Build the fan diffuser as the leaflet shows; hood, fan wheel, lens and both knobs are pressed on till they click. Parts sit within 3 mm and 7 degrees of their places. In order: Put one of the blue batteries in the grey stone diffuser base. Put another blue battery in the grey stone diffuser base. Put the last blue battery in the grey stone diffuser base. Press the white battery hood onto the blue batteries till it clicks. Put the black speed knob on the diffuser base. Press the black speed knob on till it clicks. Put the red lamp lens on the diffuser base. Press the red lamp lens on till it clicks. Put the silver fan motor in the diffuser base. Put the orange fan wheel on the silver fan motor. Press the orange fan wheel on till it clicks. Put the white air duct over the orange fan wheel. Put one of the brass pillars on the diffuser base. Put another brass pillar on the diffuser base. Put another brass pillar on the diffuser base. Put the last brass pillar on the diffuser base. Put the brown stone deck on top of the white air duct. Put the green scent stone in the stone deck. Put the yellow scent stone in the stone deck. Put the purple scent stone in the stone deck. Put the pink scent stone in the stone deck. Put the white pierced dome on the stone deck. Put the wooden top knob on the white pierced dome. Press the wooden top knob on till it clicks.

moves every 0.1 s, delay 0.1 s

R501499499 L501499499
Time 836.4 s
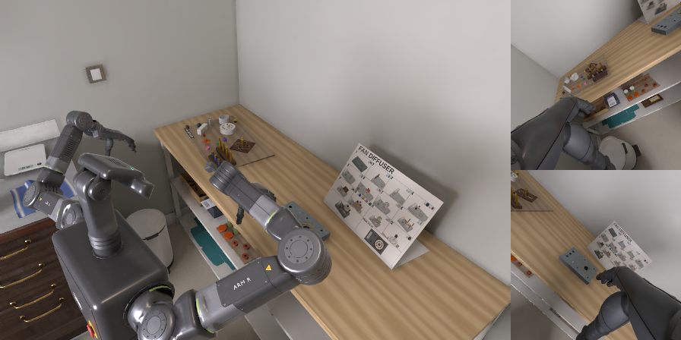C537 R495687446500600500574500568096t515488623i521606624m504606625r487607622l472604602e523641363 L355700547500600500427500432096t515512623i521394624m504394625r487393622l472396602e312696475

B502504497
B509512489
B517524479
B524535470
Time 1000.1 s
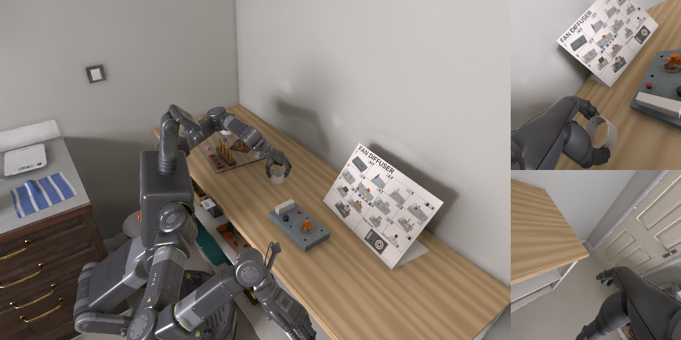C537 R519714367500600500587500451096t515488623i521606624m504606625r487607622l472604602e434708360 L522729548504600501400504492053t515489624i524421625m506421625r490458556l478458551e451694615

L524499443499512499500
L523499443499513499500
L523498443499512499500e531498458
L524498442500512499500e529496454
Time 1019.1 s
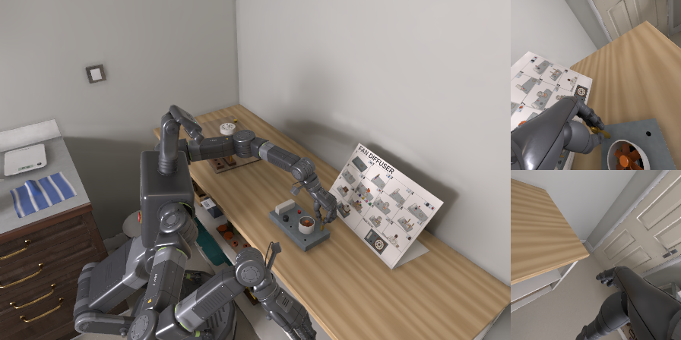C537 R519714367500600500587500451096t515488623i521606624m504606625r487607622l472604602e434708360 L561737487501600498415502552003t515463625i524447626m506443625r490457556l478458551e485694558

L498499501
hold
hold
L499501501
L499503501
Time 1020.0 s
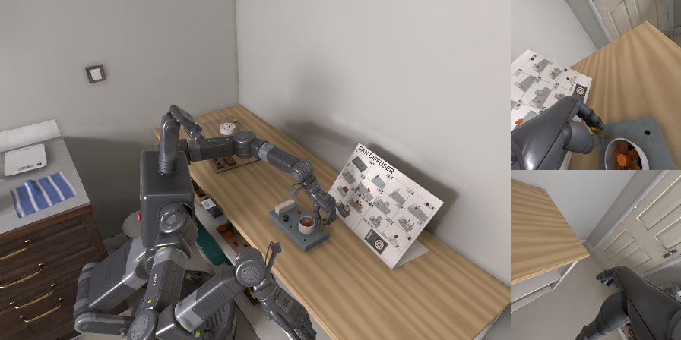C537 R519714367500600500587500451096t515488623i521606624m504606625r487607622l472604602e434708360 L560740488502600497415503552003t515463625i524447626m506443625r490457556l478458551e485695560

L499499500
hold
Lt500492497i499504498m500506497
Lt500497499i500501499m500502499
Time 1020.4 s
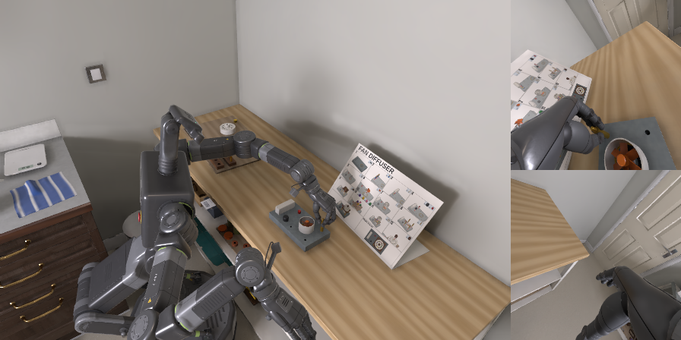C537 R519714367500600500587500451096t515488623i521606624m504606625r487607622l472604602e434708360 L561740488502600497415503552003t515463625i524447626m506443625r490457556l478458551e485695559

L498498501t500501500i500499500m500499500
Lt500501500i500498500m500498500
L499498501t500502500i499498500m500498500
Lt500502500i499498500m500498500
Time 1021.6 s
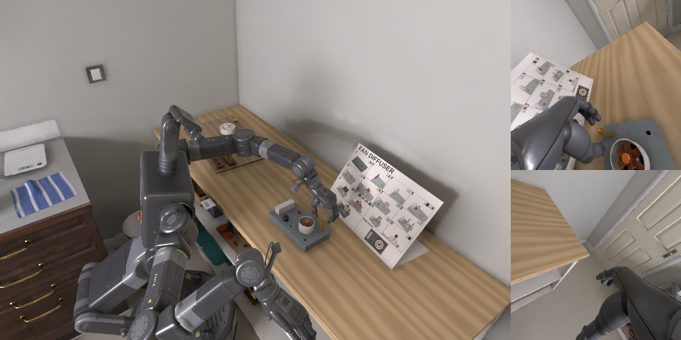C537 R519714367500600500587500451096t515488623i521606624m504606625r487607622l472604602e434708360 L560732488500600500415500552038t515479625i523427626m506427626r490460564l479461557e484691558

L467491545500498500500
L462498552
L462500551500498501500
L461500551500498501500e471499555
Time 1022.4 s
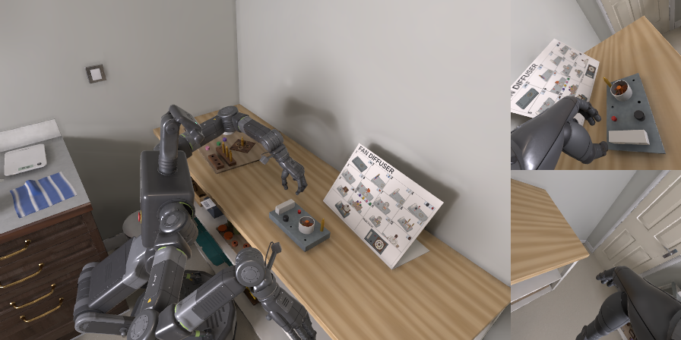C537 R519714367500600500587500451096t515488623i521606624m504606625r487607622l472604602e434708360 L532727526500600500412500548038t515480625i523427626m506427626r490460566l479461559e464687602

L462500551500498501500
L461500551500498501500e449505536
L461499551500498500500e445505532
L462499551500498500500e442507528
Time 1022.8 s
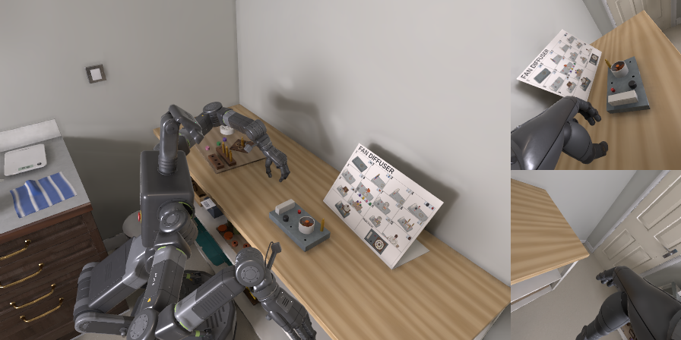C537 R519714367500600500587500451096t515488623i521606624m504606625r487607622l472604602e434708360 L516727547500600500411500545038t515480625i523427626m506427626r490460566l479461559e444690619

L462500552500498501500e440508523
L462500552500498501500
L462499551500498501500
L462499551500498501500
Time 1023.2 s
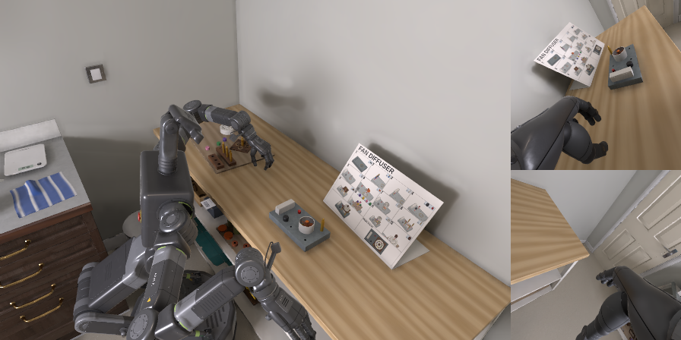C537 R519714367500600500587500451096t515488623i521606624m504606625r487607622l472604602e434708360 L500727568501600499409501542038t515480625i523427626m506427626r490460566l479461559e419693629

L462499551501498501500
L463499551501498500500
L463500551500498500500
L464500551500498501500
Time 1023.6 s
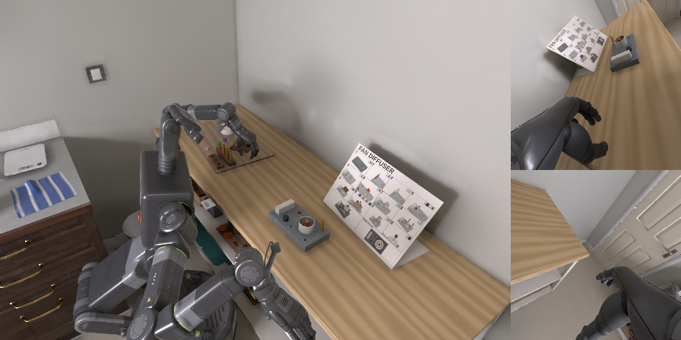C537 R518714367500600500587500451096t515488623i521606624m504606625r487607622l472604602e434708360 L484727590501600500408501539038t515480625i523427626m506427626r490460566l479461559e393698630

L463499551500498501500
L464499550500498501500
L464500550500498500500e467510487
L465500549500498500500e474512488
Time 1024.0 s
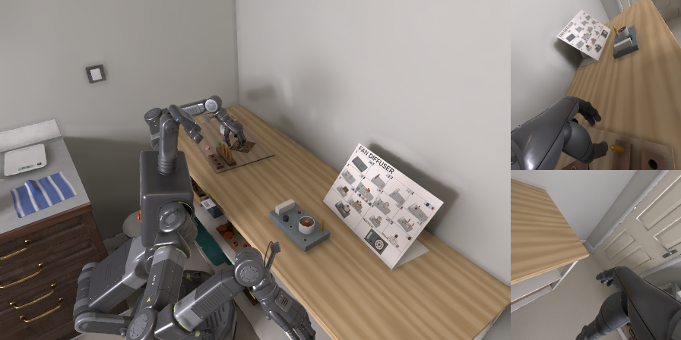C537 R518714367500600500587500451096t515488623i521606624m504606625r487607622l472604602e434708360 L468727611500600500407500536038t515480625i523427626m506427626r490460566l479461559e373702625

L467501546500498501500e478509489
L477506533
L488511519501499501500
L496509507
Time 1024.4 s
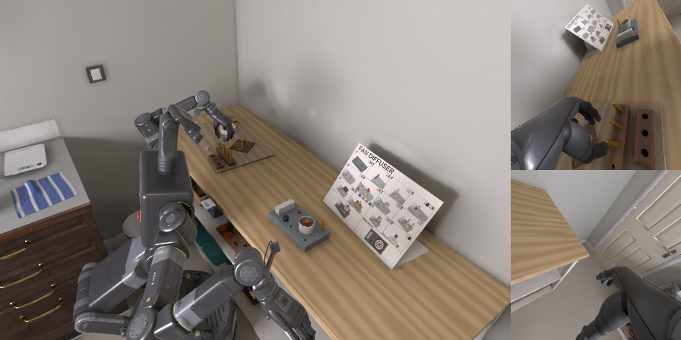C537 R518713367500600500587500451096t515488623i521606624m504606625r487607622l472604602e434708360 L454728629500600499406501534038t515480625i523427626m506427626r490460566l479461559e363705620

hold
L501500500
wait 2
L501500500
L502501500
L503501500
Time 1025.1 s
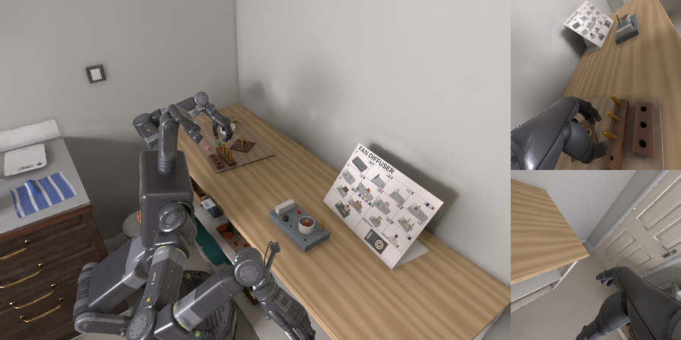C537 R518713367500600500587500451096t515488623i521606624m504606625r487607622l472604602e434708360 L453730631500600500406500533038t515480625i523427626m506427626r490460566l479461559e362706619

L503501500
hold
hold
hold
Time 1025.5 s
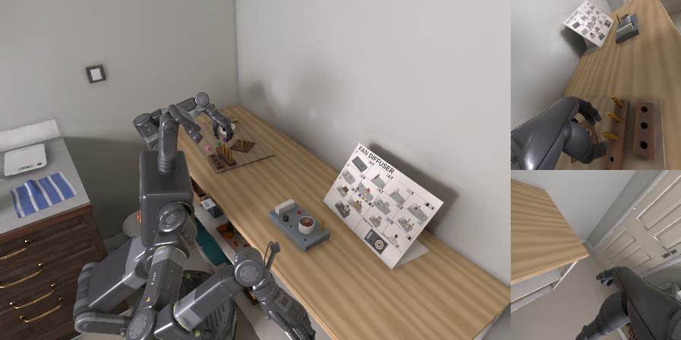C537 R518714367500600500587500451096t515488623i521606624m504606625r487607622l472604602e434708360 L453731631500600500406500533038t515480625i523427626m506427626r490460566l479461559e362705619

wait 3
L500512500t500494500i500507500m500505500
L500523500
L500525501t500494500i500507500m500506500
L501518501t500495500i500507500m500506500
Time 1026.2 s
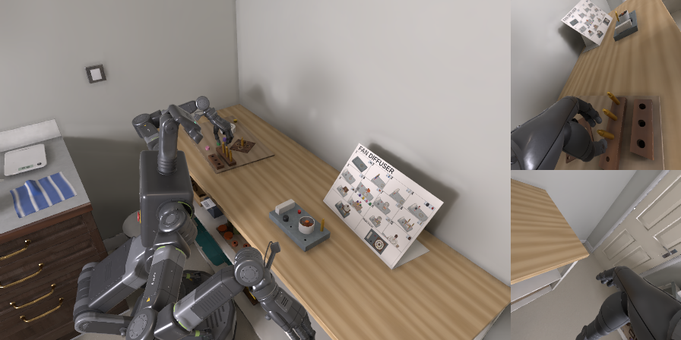C537 R518714367500600500587500451096t515488623i521606624m504606625r487607622l472604602e434708360 L453737631500600500406500533028t515475625i523433626m506431626r490460566l479461559e361705619

L501510500t500495500i500507500m500506500
Lt500495500i500507500m500506500
L500500500t500495500i500507500m500506500
Lt500495500i500507500m500506500
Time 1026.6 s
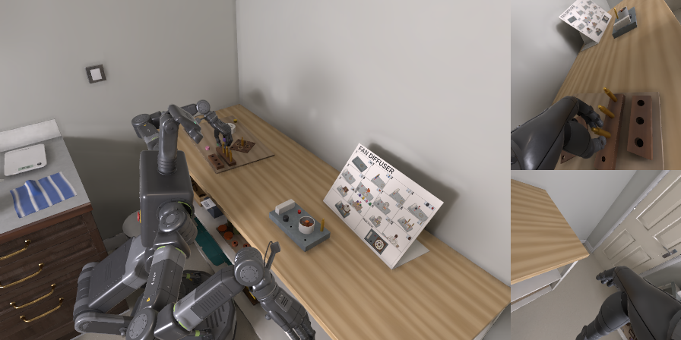C537 R518713367500600500587500451096t515488623i521606624m504606625r487607622l472604602e434708360 L453741631500600500406500533015t515469625i523441626m506438626r490460566l479461559e360705618

Lt500494499i500507499m500506499
L501500500t500494500i500506499m500506500
Lt500499499i500503499m500501499
Lt500494498i499504499m500502499
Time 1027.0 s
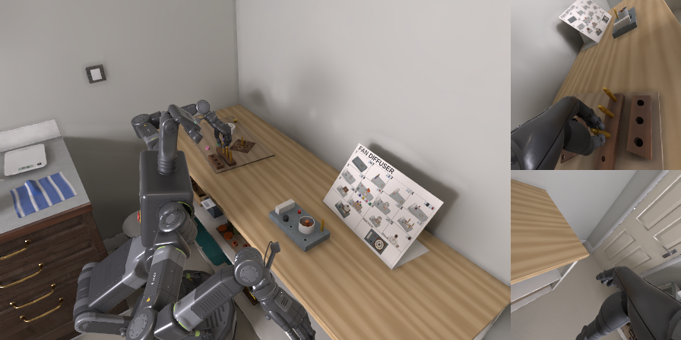C537 R518713367500600500587500451096t515488623i521606624m504606625r487607622l472604602e434708360 L453741631500600500406500533005t515466625i524447626m506444626r490460566l479461559e360705618

L501499500t501490496i499505498m500504497r500500497l500500498
L501498501t501487496i498506498m500505498
L501495501m500506497l501500497
L501492500r500500497
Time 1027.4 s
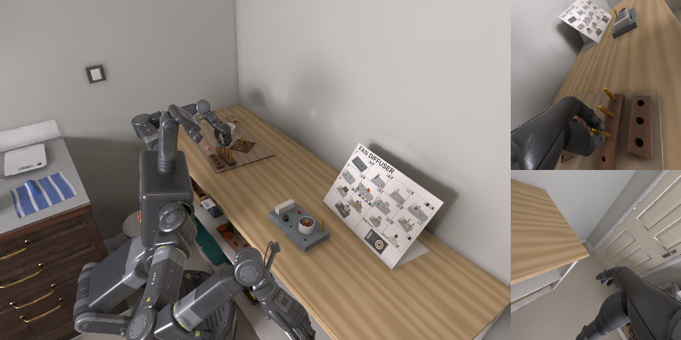C537 R518714367500600500587500451096t515488623i521606624m504606625r487607622l472604602e434708360 L453740631500600500406500533004t515464624i524448626m506443625r490460563l479461558e360705618

L501489500l501499498
L500485500m499506497r500500497l500500498
L500473500
L501461499r500500497l500500498
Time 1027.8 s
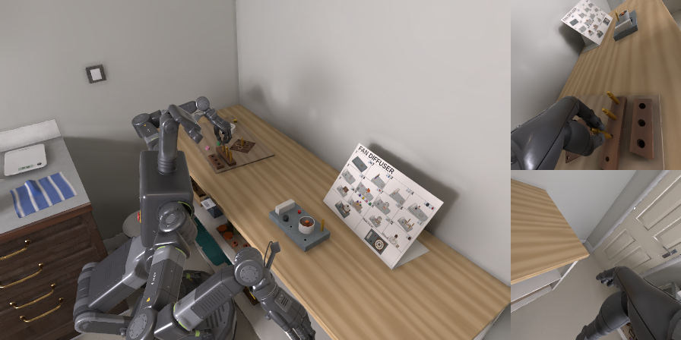C537 R518713367500600500587500451096t515488623i521606624m504606625r487607622l472604602e434708360 L453735631500600500406500533003t515464624i523448626m506444625r491460561l479460555e361705618

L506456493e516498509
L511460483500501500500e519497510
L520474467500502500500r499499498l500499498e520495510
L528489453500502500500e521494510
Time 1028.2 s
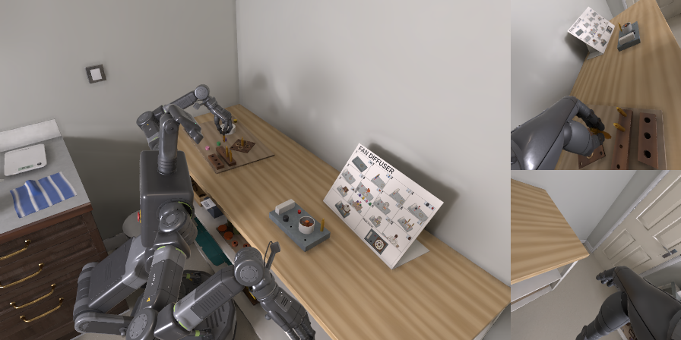C537 R518713367500600500587500451096t515488623i521606624m504606625r487607622l472604602e434708360 L456718626500600500406500534003t515464624i523448626m506444625r491460558l479460553e366704622

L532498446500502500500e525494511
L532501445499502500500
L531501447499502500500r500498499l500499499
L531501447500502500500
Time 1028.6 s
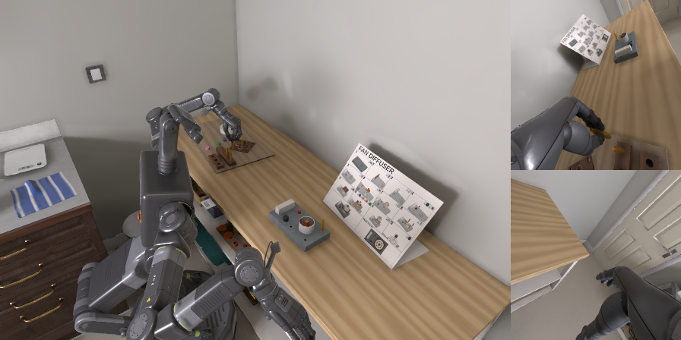C537 R518714367500600500587500451096t515488623i521606624m504606625r487607622l472604602e434708360 L469717603500600500407500537003t515464624i523448626m506444625r490459557l478459552e377701626

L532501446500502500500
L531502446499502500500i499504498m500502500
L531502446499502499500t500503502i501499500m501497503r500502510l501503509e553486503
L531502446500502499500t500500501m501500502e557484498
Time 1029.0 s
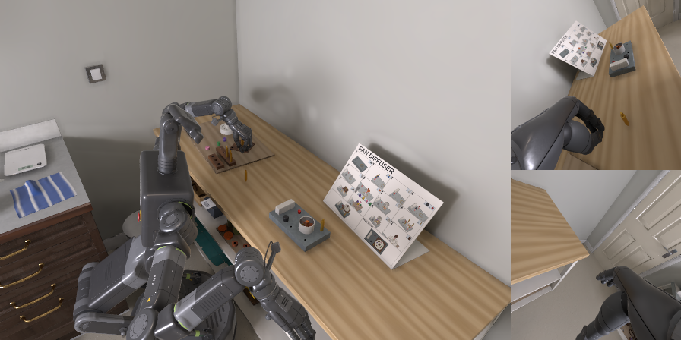C537 R518714367500600500587500451096t515488623i521606624m504606625r487607622l472604602e434708360 L483718580499600500408499540000t515459623i523450625m506449623r490458556l478458551e397697630

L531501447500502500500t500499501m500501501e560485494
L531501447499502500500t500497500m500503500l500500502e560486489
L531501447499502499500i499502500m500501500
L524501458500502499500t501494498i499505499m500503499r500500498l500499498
